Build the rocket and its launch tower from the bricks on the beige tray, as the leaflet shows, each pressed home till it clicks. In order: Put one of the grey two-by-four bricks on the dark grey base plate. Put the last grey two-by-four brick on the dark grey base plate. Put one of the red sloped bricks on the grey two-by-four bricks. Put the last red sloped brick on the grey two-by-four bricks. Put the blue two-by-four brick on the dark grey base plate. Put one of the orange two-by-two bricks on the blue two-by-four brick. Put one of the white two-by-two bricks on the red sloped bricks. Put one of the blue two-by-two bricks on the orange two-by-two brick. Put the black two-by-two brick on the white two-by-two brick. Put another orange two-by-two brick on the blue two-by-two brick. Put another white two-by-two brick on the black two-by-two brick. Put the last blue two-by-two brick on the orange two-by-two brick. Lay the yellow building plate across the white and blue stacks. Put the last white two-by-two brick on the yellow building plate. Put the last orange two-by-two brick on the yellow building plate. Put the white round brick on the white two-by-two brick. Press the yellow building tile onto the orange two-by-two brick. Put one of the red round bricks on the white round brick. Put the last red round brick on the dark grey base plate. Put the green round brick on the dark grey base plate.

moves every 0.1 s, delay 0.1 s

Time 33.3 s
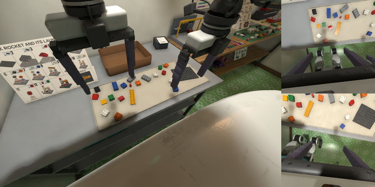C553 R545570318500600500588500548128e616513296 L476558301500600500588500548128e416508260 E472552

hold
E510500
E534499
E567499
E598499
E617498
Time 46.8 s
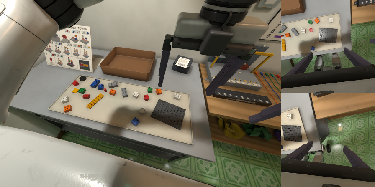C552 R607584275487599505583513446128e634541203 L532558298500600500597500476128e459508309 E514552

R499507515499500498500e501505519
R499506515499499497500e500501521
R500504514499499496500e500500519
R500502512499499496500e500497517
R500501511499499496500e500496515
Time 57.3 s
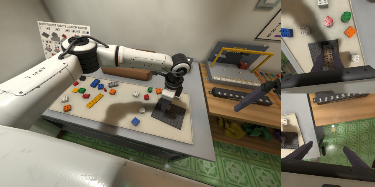C552 R607586288500600500586500448128e634539221 L532620319501600500545500589031e457541314 E514552

L499511500
L499515499
L499518499
L499516499
hold
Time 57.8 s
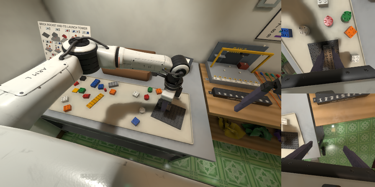C552 R607586288500600500586500448128e634539221 L532621319501600500545499589031e458542315 E514552

hold
L499508500
L499502500499500501514
L499500500
hold
hold
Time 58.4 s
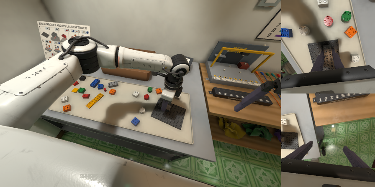C552 R607586288500600500586500448128e634539221 L532620319501600500545500589031e457541314 E514552

hold
hold
L499499501
L491492505
L480484511500501500536
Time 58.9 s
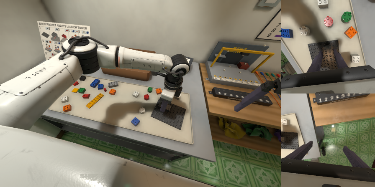C552 R607586288500600500586500448128e634539221 L530619320500600499545501589045e456540315 E514552

L467486519500507500500e467487505
Re500500499 L455491526500513500500
L448496530500516500500
L446498530500517500500
L446496531500518500500
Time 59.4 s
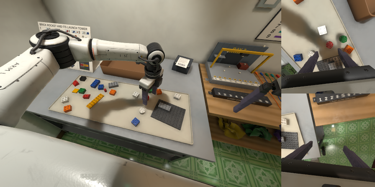C552 R607587288500600500586500448128e634540220 L509615332501600500562500579081e438538316 E514552

L446497530500518501500
L446497531500517501500
L446497531500517501500e466495491
L445497531500517501500e470495491
L446498530500517501500e473498490
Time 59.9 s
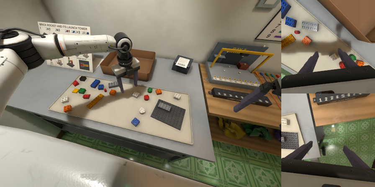C552 R607587288500600500586500448128e634540221 L476613350500600500586500551081e412536311 E514552

L449500529500517501500e478500491
L454502527500515500500
L464508520500511500500
L476513513501507501500
L488510507
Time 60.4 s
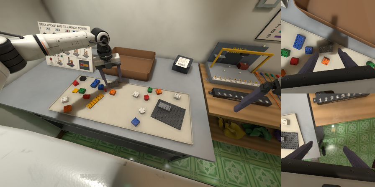C552 R607587288500600500586500448128e634540221 L454616362500600499596500530081e404537307 E514552

hold
hold
hold
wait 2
L501500500
hold
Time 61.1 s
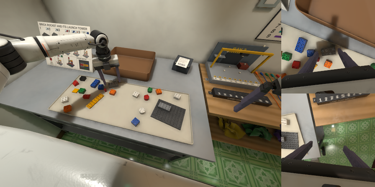C552 R607587288500600500586500448128e634540221 L453617363500600500596500529081e404538307 E514552

hold
hold
L500507499
L501513499
L501514499
L500510499
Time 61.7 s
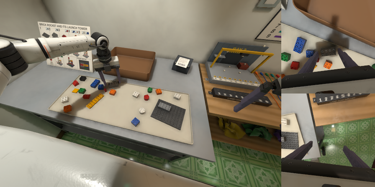C552 R607587288500600500586500448128e634540221 L453621362500600500596500529081e404540307 E514552

L500506499
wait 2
L500500500
L500500500500500500460
L500500500500500500460
L500500500500500500460
hold
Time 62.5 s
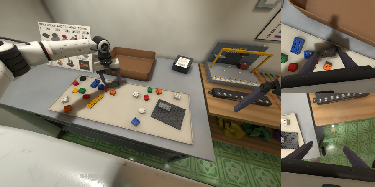C552 R607587288500600500586500448128e634540221 L453623362500600500596500529081e404540307 E514552

hold
L500500500500500500460
L500498500500500500490
L502486499500500500490
L507473496500501500490
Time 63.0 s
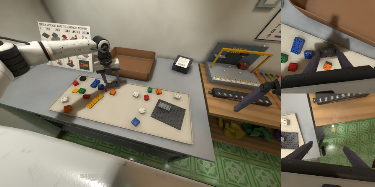C552 R607587288500600500586500448128e634540221 L453620362500600500596500529063e404539307 E514552

L520472486500506500500
L534477476499511500500
L544486470499514500500
L548494467499515500500e519493508
L549499466500514500500
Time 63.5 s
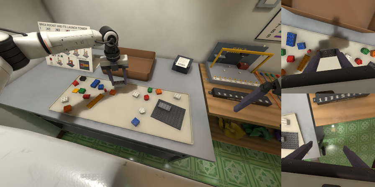C552 R607587288500600500586500448128e634540221 L470610351499600500599501512063e407535309 E514552

L549499466500514499500
L550499465499515499500
L549500466499515499500
L549501466500514500500
L549500466500514500500
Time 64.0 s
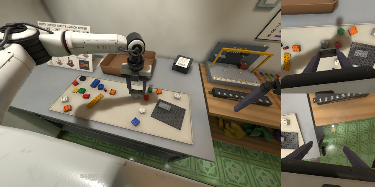C552 R607587288500600500586500448128e634540221 L499610331499600500598501482063e427534315 E514552

L549500466500515499500
L548501467500514499500
L543502470500513499500
L537505474500511499500
L526510482499507499500
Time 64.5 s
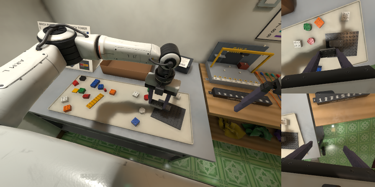C552 R607587288500600500586500448128e634540221 L524611314500600500591500458063e449535316 E514552

L515513489499504500500
L507509496
hold
L500500500
hold
L500501500
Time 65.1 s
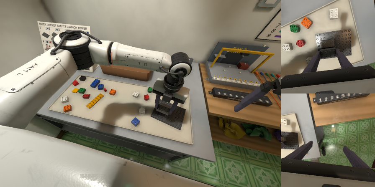C552 R607587288500600500586500448128e634540221 L528614311500600499589500455063e454538315 E514552

L500505500
L500510501
L500510501
L500508501
L501506501
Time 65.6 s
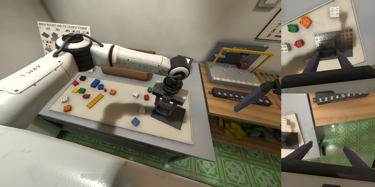C552 R607587288500600500586500448128e634540221 L528618311500600499589500455063e454540315 E514552

L501506500
L500504500
hold
hold
L500501500
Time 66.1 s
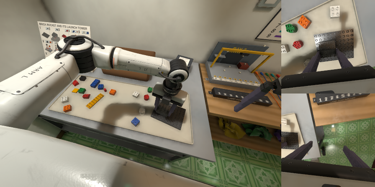C552 R607587288500600500586500448128e634540221 L528620312500600499589500455063e454541315 E514552

hold
L500502501
L500506500
L500510500501500500500
L499514499
L499516499
L499514499
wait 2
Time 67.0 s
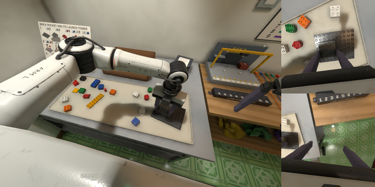C552 R607587288500600500586500448128e634540221 L529621312500600501589500455063e455541315 E514552

L499507500499500500500
L500501500499500500514
L500500500
hold
hold
hold
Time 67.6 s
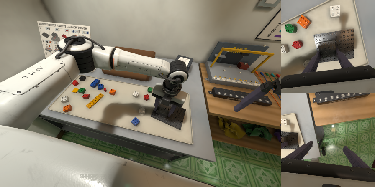C552 R607586288500600500586500448128e634540221 L528621312500600500589500455077e454541315 E514552

L500499500
L500497500
L499484500500499500500
L496470502500497500472e494480502
L483466507500487500500
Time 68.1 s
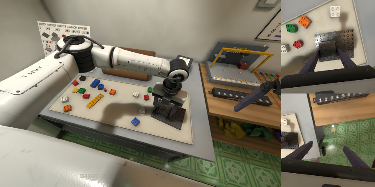C552 R607587288500600500586500448128e634540221 L528616311500600500590500456077e453537315 E514552

L468471512500477500500
L459483516500473500500
L454493518499472501500
L452500519499472501500
L452502519500473501500
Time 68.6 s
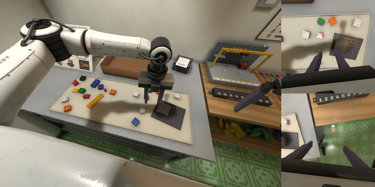C552 R607587288500600500586500448128e634540221 L508606319500600500600500500049e431532316 E514552

L452503519500473501500
L452502519500472500500
L452503519500472500500
L452503519499473501500
L452503519499473501500e466497484
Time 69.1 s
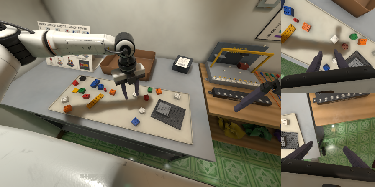C552 R607587288500600500586500448128e634540221 L482607329501600500586499550049e407533309 E514552

L452502519500472501500e466499482
L452502519500472501500e470501482
L452503519500472501500
L452502520500473500500
L452503519500473500500
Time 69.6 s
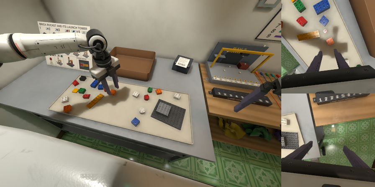C552 R607587288500600500586500448128e634540221 L455608340500600499549500587049e391533299 E514552

L452503519500472501500
L452502519500472501500
L452502519501473501500
L452503519501473501500
L452503519500472501500e493498491
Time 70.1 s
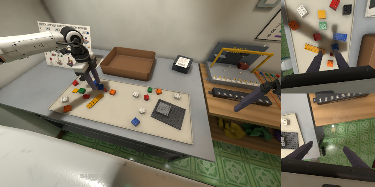C552 R607587288500600500586500448128e634540221 L431610349500600499503501600049e383535292 E514552

L453503519500472500500
L453502519501473500500
L452503519501473501500
L452505519500472501500
L455507518500474501500
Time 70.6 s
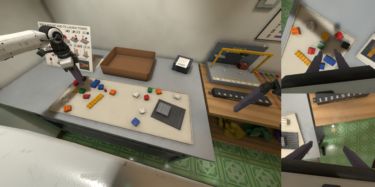C552 R607587288500600500586500448128e634540221 L402612360501600499447501585049e381536289 E514552

L465512515501480501500
L476515511501487501500
L488510506
L497504502501499501500
hold
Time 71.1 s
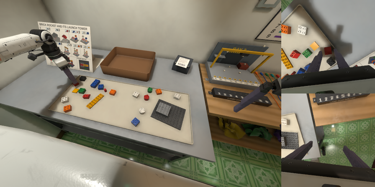C552 R607587288500600500586500448128e634540221 L388617366500600499427501568049e384538292 E514552

hold
L500505500500500500500
L501510499
L501512499
L500510499
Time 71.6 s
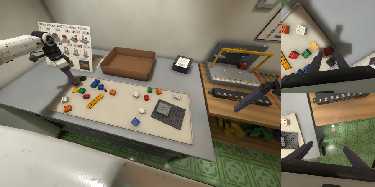C552 R607587288500600500586500448128e634540221 L388620365500600500426500568049e384539292 E514552

L500505499
L500502500500499500500
hold
hold
L500500500500500500460
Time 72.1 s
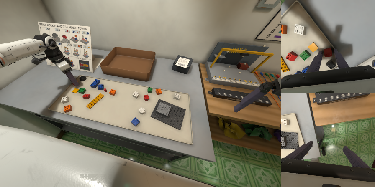C552 R607587288500600500586500448128e634540221 L388622365500600500426500567049e384540292 E514552

L500500500500500500460
L500500500500500500460
hold
L500500500500500500460
L500500500500500500490
L501498500500500500490
L507487498500501500490
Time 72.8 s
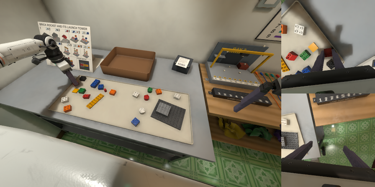C552 R607587288500600500586500448128e634540221 L388622365500600500426500567031e384540292 E514552

L516476494500502500500
L533477488500507500500
L549485482499513500500e495491495
L557492479499516500500e498494499
L561495478499517499500e504497503
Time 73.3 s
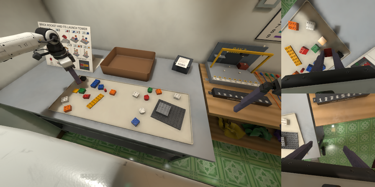C552 R607588288500600500586500448128e634540221 L405613360499600500436499577031e381536289 E514552

L562498477499518499500e508499508
L562498478499518499500e511496511
L562498478499517499500
L563497478499517499500
L562498477499517500500
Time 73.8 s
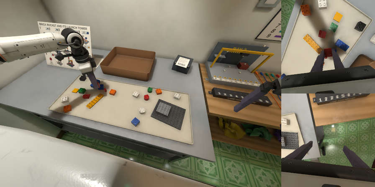C552 R607587288500600500586500448128e634540221 L435611349500600500461500592031e385534294 E514552

L562498478500517500500
L562497478500517499500
L561497478499517499500
L561498478499517499500e541497522
L562498478500517499500e545495520
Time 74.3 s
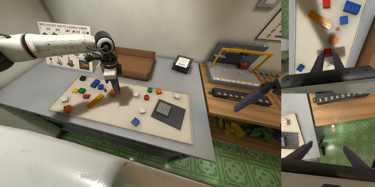C552 R607587288500600500586500448128e634540221 L473610336499600499496501600031e407533309 E514552

L562497478500517499500
L561497478500517499500
L561497478500517499500
L561498478500517499500
L556501480500515500500
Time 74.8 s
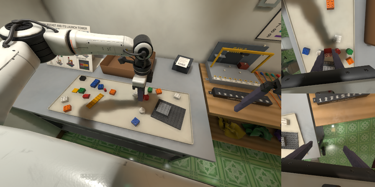C552 R607586288500600500586500448128e634540221 L507608324499600499529501596031e436533316 E514552

L547504483500513499500
L534509488501509499500
L520512493501505499500
L509509497
hold
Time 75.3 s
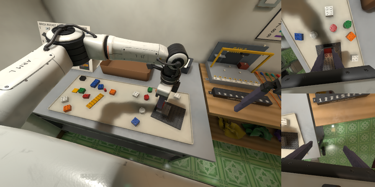C552 R607587288500600500586500448128e634540221 L526612317499600500545501589031e452536315 E514552

hold
hold
hold
hold
L500505500
L500509500
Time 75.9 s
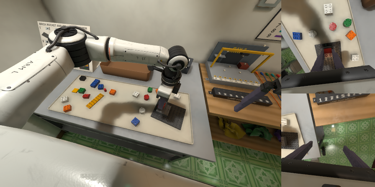C552 R607587288500600500586500448128e634540221 L526612317500600500545500589031e452536315 E514552

L500507500
L500502501
hold
L499501500
L500501499
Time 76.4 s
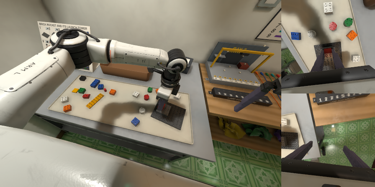C552 R607587288500600500586500448128e634540221 L526615317500600500545500589031e452537315 E514552

L500503499
L500508499
L500513499
L499512499
hold
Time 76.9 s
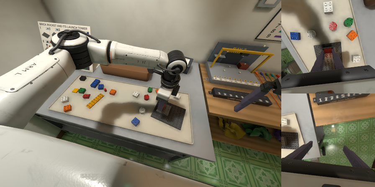C552 R607587288500600500586500448128e634540221 L527616317500600500545500589031e453538316 E514552

hold
L500505499
L500501500500500500514
L500499500
hold
hold
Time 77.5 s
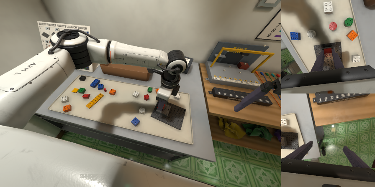C552 R607586288500600500586500448128e634540221 L526615317500600500545500589031e452537315 E514552

hold
L500500500
L499498500
L493488501500499500500
L483477504500496500504
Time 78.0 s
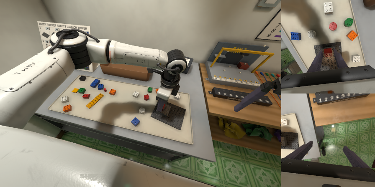C552 R607586288500600500586500448128e634540221 L526614317500600500545500589045e452537315 E514552

L468480507499487500500
L456490509499477500500
L449498510500472500500e453495499
L448501510500472501500e450494495
Re500499500 L449502511499472501500
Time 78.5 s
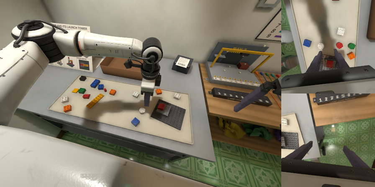C552 R607586288500600500586500448128e634540221 L502607322500600501505499600049e427532315 E514552

L449502511499472501500
L449502511500472500500
L448504510500472500500
L449503511499472501500
L449503510499472501500
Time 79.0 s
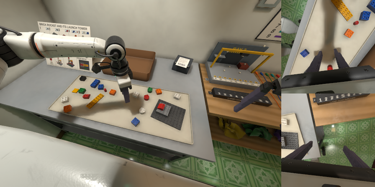C552 R607587288500600500586500448128e634540221 L477609327501600500458500591049e406532309 E514552

L449502510500473501500
L449502511500473501500
L449502511500472501500
L449503511500472501500
L449503511500472500500
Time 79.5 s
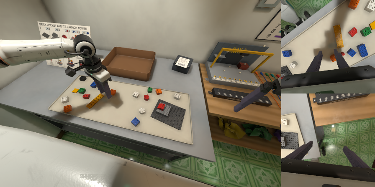C552 R607587288500600500586500448128e634540221 L446611333500600499415500552049e383534292 E514552

L449503511500472500500
L449504511500472501500
L451507510500474501500
L461512508500480501500
L473515506500487501500
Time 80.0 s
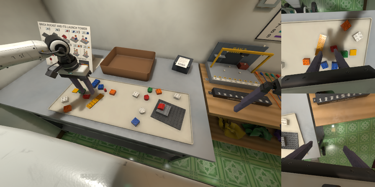C552 R607587288500600500586500448128e634540221 L420614338501600499400501506049e374536280 E514552

L487511503501494501500
L496504501
L500500500500500500500
hold
hold
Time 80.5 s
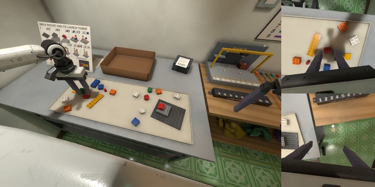C552 R607587288500600500586500448128e634540221 L416617339500600499400500500049e373537279 E514552

L501506499
L501512499e500499502
L501513499
L501510500
L500507499
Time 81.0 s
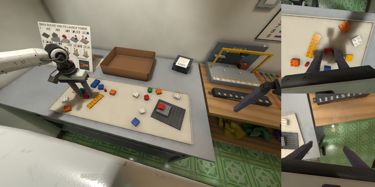C552 R607587288500600500586500448128e634540221 L416622339500600499400500500049e374537279 E514552

hold
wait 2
L500500500500500500460
L500500500500500500460
L500500500500500500460
L500500500500500500460
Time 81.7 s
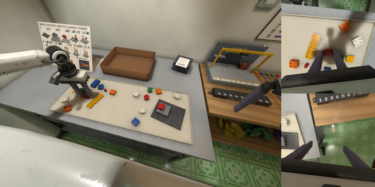C552 R607587288500600500586500448128e634540221 L416623338500600499400500500031e374537279 E514552

hold
hold
L503493500
L509481499500501500500
L521476495500507500500
L536480491500517500500
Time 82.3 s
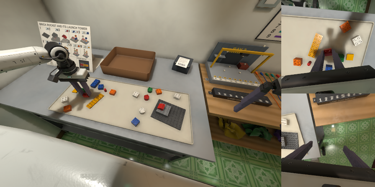C552 R607587288500600500586500448128e634540221 L421616338500600500400500505031e374536280 E514552

L547487490500524500500
L551492489499526500500e519495524
L551495488499526500500e523493527
L551496488500526500500e525496527
L551497488500526499500e527498526
